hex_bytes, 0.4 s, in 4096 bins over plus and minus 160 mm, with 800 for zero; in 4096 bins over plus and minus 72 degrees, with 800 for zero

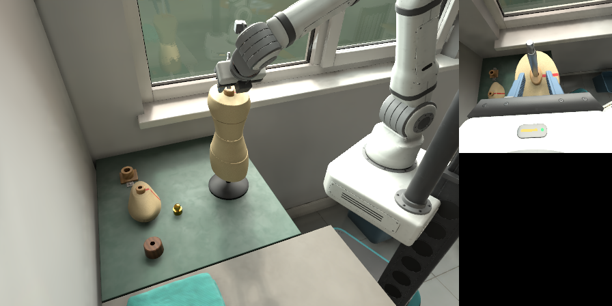R 3 343 732, -24 69 68, 94 0 33, 43. Base. Camera 721, 0 61 79, 100 0 0

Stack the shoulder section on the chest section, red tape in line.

71D5CA61882D8007D985E800800800
